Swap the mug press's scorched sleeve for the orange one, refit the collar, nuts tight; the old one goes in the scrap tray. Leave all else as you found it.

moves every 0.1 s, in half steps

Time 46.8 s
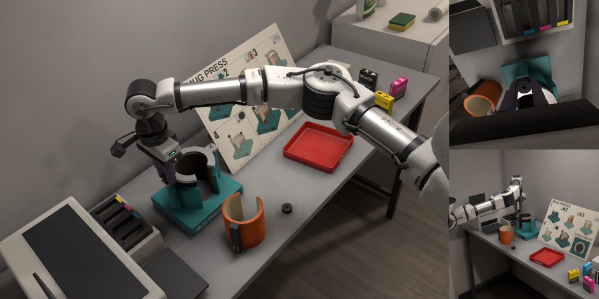C542 R448668410500600500423500563026e539614408

R500500500499376498500
R500500500499376498500
R500500500499376498500
R500500500499376498500
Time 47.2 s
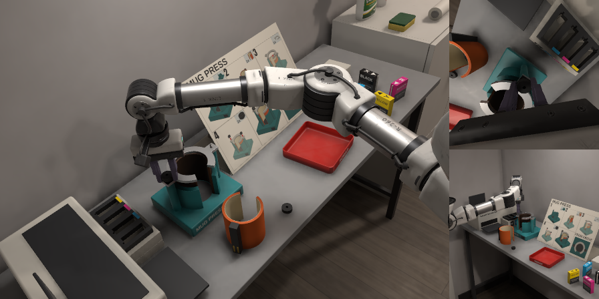C542 R448668410499600501402499482026e539615408

R500500500499376498500
R500500500498376497500
R500500500500376496500
R500500500501384497510
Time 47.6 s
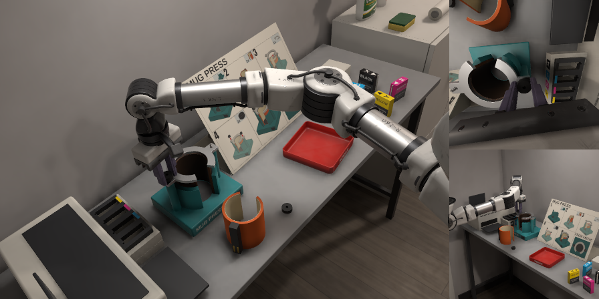C542 R448668410500600500449500414026e539616408

R500500500502424499500
R500500500502468499500
hold
hold
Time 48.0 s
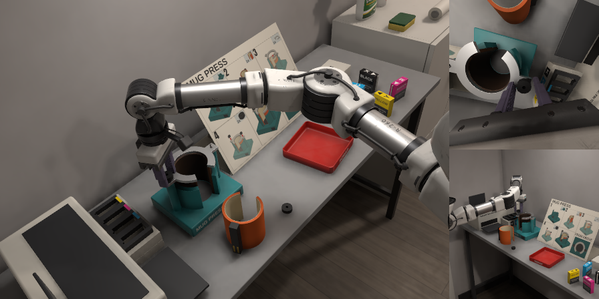C542 R448668410500600500471500404036e539616408

hold
hold
hold
R500500500500548500500
R500500500500598500500
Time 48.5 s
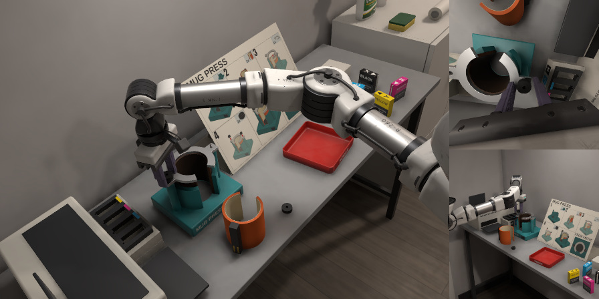C542 R448668410500600500452500412036e539616408

R500500500500624500500
R500500500501624502500
R500500500501624502500
R500500500501626502500
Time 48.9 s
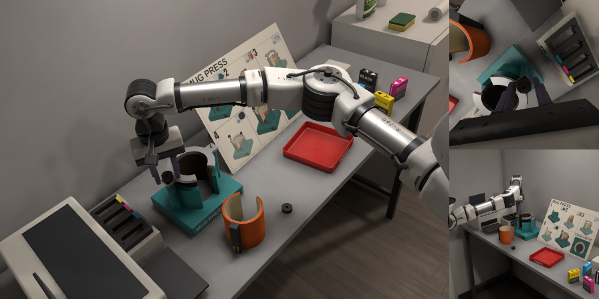C542 R448668410500600500402500480036e539615408

R500500500501626502500
R500500500501626502500
R500500500501626502500
R500500500500624500500e499500498
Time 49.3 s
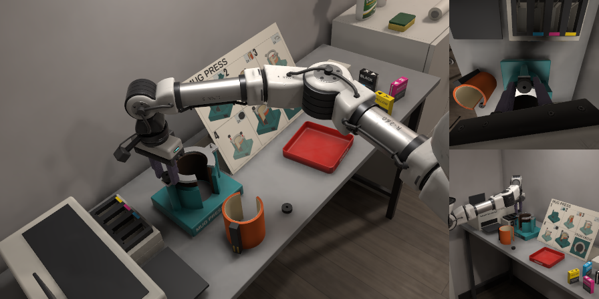C542 R448668410500600500422500563036e539613408

R500500500500624500500
R500500500501626502500
R499500503501626502500
R500500500501624502500
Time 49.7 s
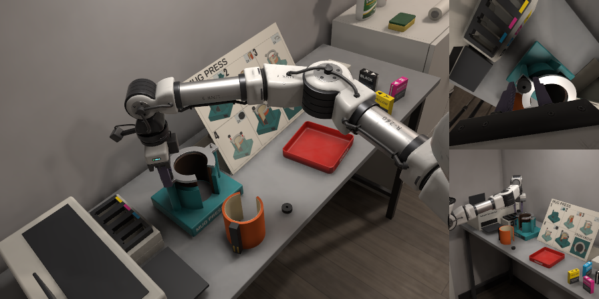C542 R448668410500600500498500600036e539613407

R500500500500624500500
R500500500501626502500
R500500500501626502500
R500500500501626502500
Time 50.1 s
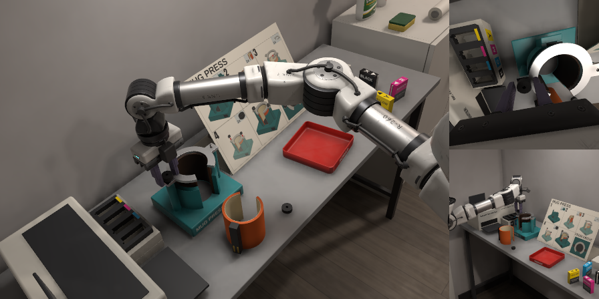C542 R448668410500600500575500566036e539611407

R500500500500624500500
R500500500500624500500
R500500500500624500500
R500498500501626502500
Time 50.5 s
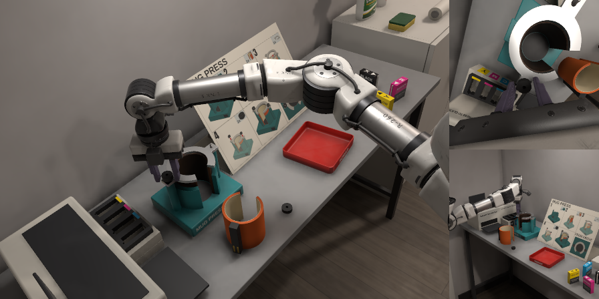C542 R448668410500600500599500485036e539609407

R500500500501626502500
R500500500500618500463
R500500500500576500500
R500500500500532500500
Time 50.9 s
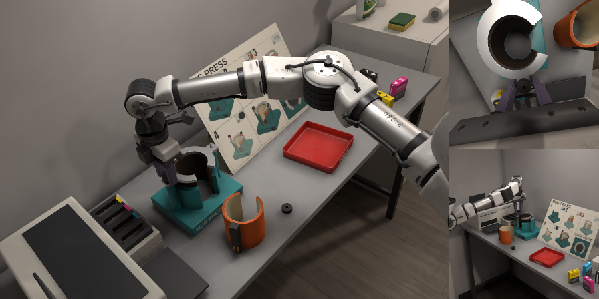C542 R448668410500600500569500427036e539607406

hold
hold
hold
hold
hold
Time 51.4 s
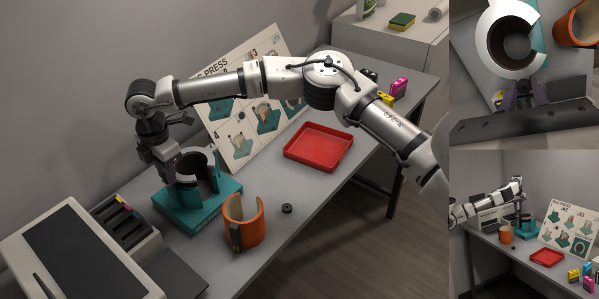C542 R448668410500600500568500427027e539607406

hold
hold
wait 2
R500500500500452500500
R500498500500402500500
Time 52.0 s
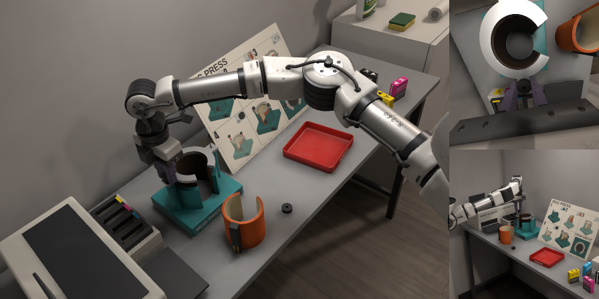C542 R448668410500600500582500442026e539607406

R500498500499376498500
R500500500499376498500
R500500500499376498500
R500500500499374498500
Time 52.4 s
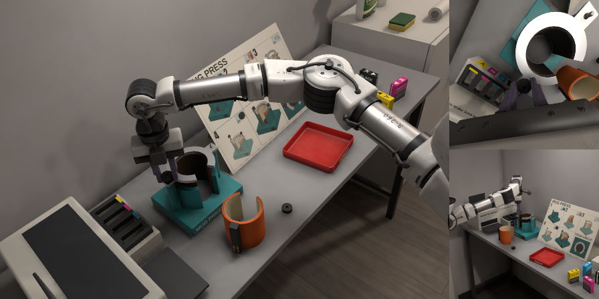C542 R448668410499600500597501525026e539609407

R500500500499374498500
R500500500501374497500
R500500500501376497500
R500500500501376497500
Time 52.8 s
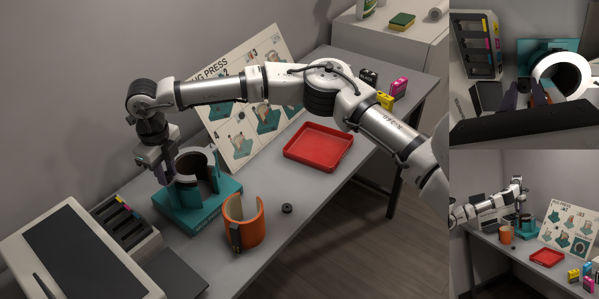C542 R448668410499600500543500590026e539611407

R500500500501374497500
R500500500501374497500
R500500500499374498500
R500500500499374498500
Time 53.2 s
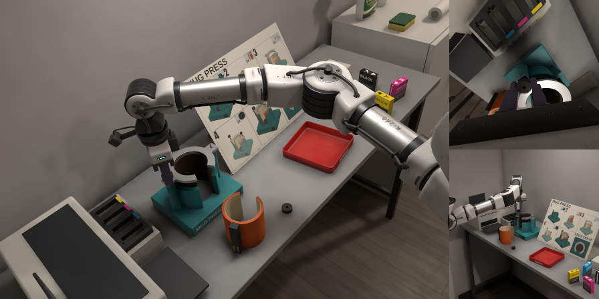C542 R448668410500600500458500591026e539613407

R500500500499374498500
R500500500499376498500
R500500500499376498500
R500500500499374498500
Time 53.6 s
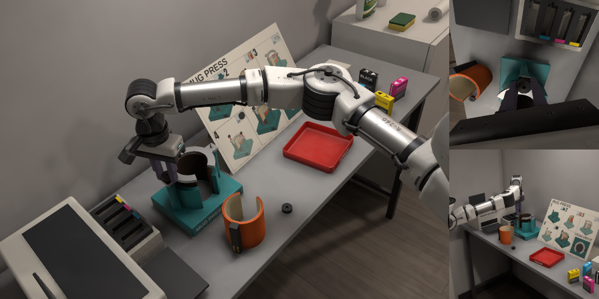C542 R448668410500600500404499527026e539614408

R500500500499374498500
R500500500499374498500
R500500500499376498500
R500500500501376497500
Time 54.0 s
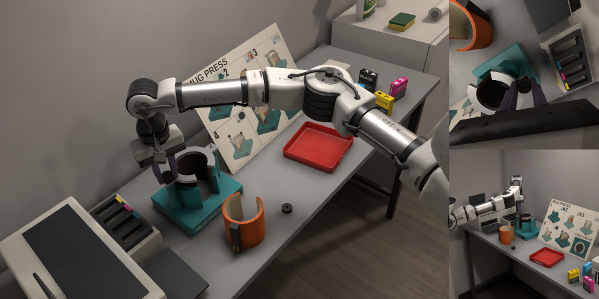C542 R448668410499600500417499444026e540615408

R500500500501374497500
R500500500501382497510
R500500500501422497500
hold
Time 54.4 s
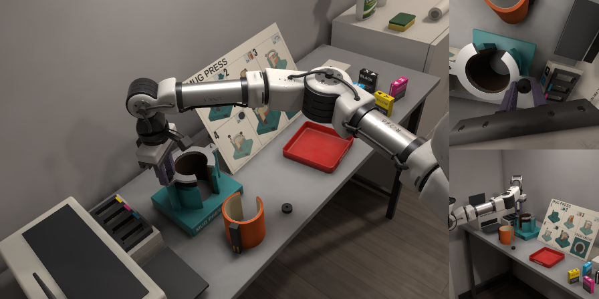C542 R448668410499600500470499405026e540616408

hold
hold
hold
hold
hold
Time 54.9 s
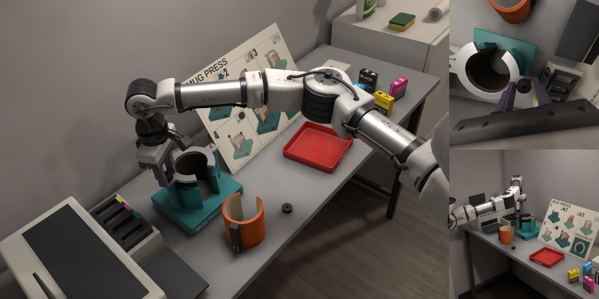C542 R448668410500600500470500404036e539616408

R500500500500548500500
R500500500500596500500
R500500500500622500500
R500500500501624502500
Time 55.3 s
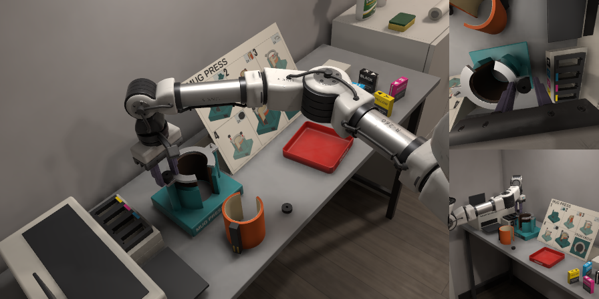C542 R448668410500600500427500432036e539615408

R500500500501626502500
R500500500501626502500
R500500500500626500500
R500500500500626500500e497502499
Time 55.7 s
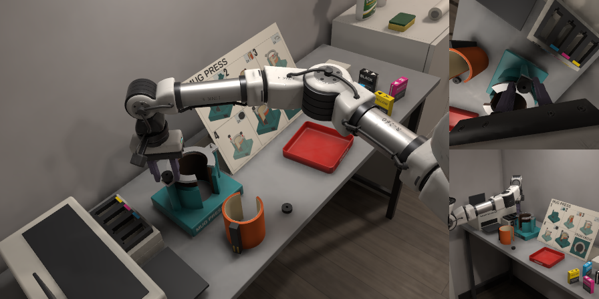C542 R448668410500600500401500513036e539614408

R500498500501626502500
R500500500501624502500
R500500500501624502500
R500500500500624500500
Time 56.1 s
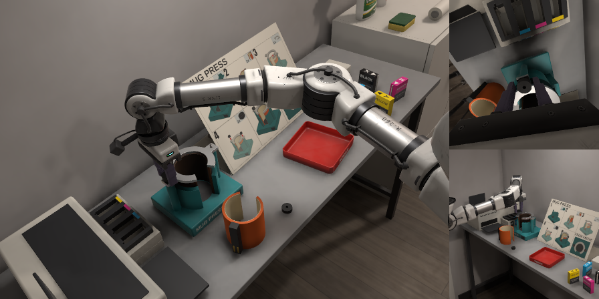C542 R448668410500600500446500584036e539614408

R500500500500626500500
R501500502501626502500
R500500500501626502500
R500500500500624500500
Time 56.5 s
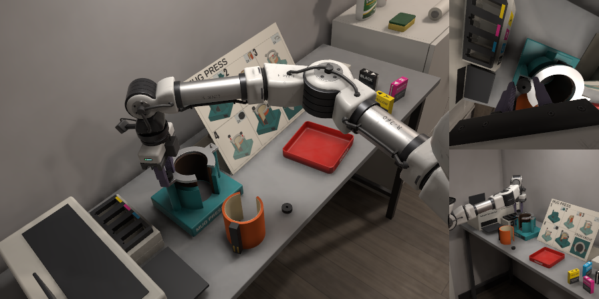C542 R448668410500600500530500595036e539612408

R500500500500624500500
R500500500503626501500
R500500500501626502500
R500500500501624502500
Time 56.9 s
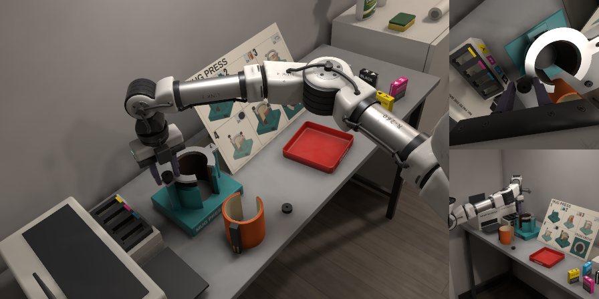C542 R448668410500600500592500538036e539610407

R501500502500624500500
R500500500500626500500
R500498500500626500500
R500500500501618502463
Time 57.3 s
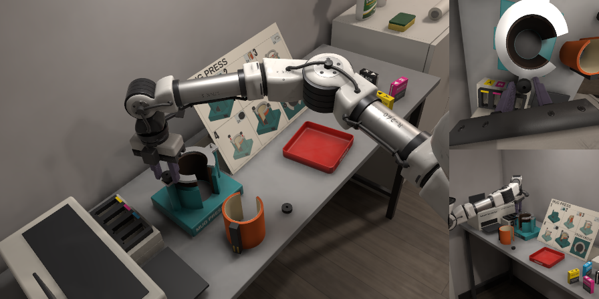C542 R448668410500600500589500454036e539608406

R500500500500576500500
R500500500500532500500
hold
hold
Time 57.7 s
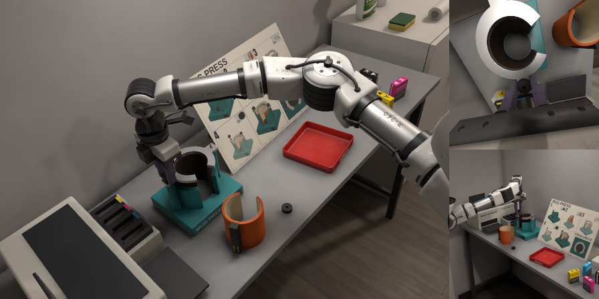C542 R448668410500600500568500426027e539607406

hold
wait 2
R500500500500452500500
R500500500500402500500
R500500500500376500500
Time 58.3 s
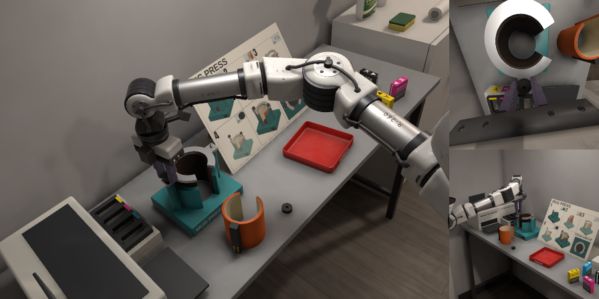C542 R448668410500600500587500451026e539608406

R500500500499376498500
R500500500499376498500
R500500500499374498500
R500500500499374498500
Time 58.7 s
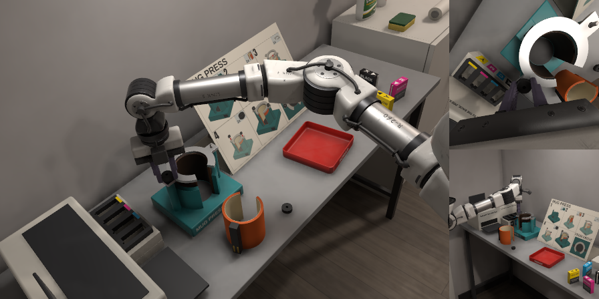C542 R448668410499600500594500535026e539610407

R500500500499374498500
R500500500501374497500
R500500500501376497500
R500500500501376497500
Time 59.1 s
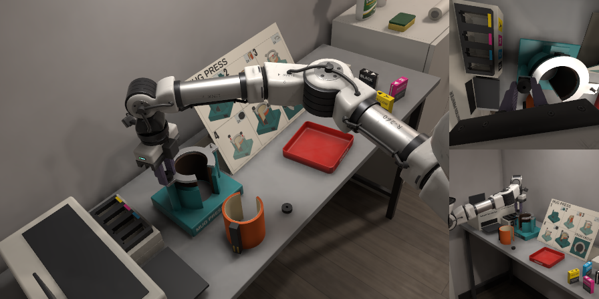C542 R448668410499600500533500594026e539612407

R500500500501374497500
R500500500499374498500
R500500500499374498500
R500500500499374498500
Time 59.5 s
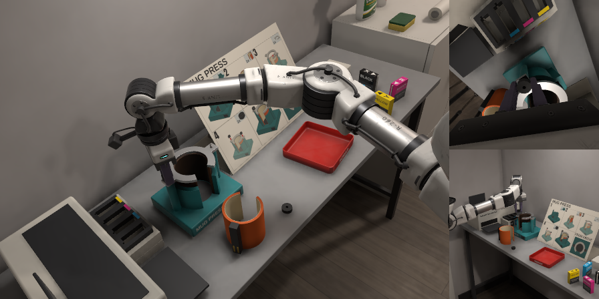C542 R448668410500600500449500586026e539613408

R500500500499374498500
R500500500499376498500
R500500500499376498500
R500500500499376498500
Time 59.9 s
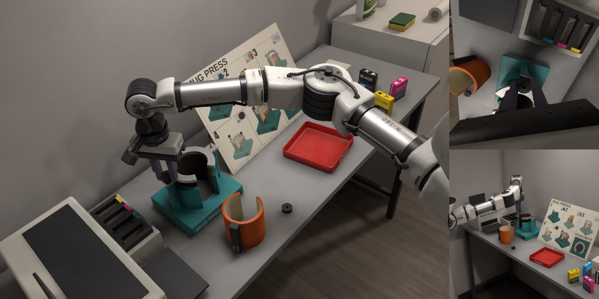C542 R448668410500600500401500516026e539614408

R500500500499374498500
R500500500499374498500
R500500500501374497500
R500500500501374497500
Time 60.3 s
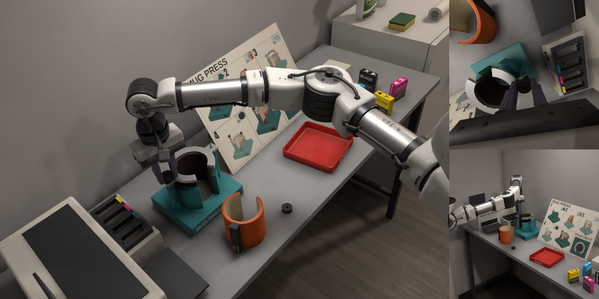C542 R448668410499600500424499435026e540615408

R500500500501382497510
R500500500501424497500
R500500500501468497500
hold
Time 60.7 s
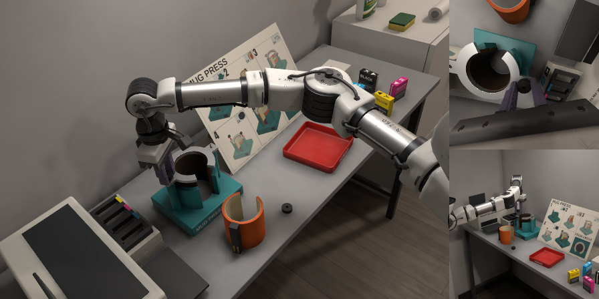C542 R448668410500600500470500404027e539616408

hold
hold
hold
hold
R500500500500548500500
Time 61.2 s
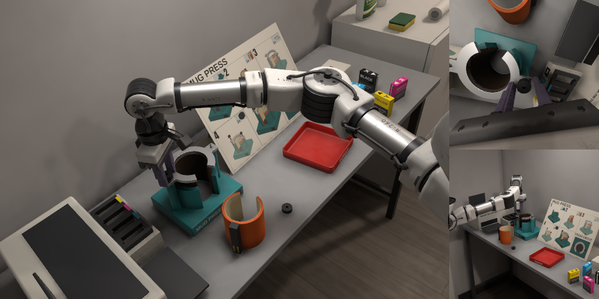C542 R448668410500600500471500404036e539616408

R500500500501598502500
R500500500501624502500
R500500500501624502500
R500500500500624500500
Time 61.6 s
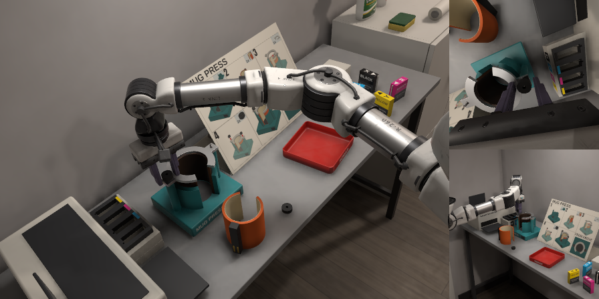C542 R448668410500600500413500450036e539615408

R500500500500626500500
R500500500501626502500
R500500500501626502500e501504502
R500500500501624502500
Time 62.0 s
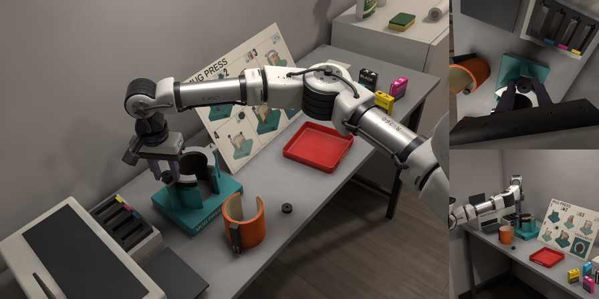C542 R448668410500600500406500534036e539614408

R500500500500624500500
R500500500501626502500
R500500500501626502500
R500500500501626502500
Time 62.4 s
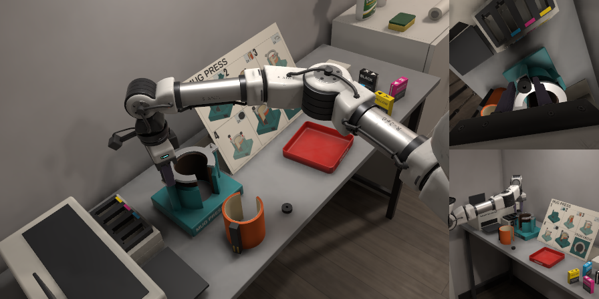C542 R448668410500600500466500594036e539614408

R500500500500624500500
R500500500500624500500
R500500500501626502500
R500500500501626502500
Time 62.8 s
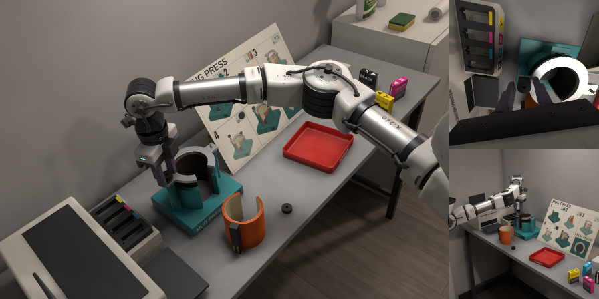C542 R448668410500600500550500587036e539612407

R501500502501624502500
R501500502500624500500
R500500500500626500500
R499500498500626500500
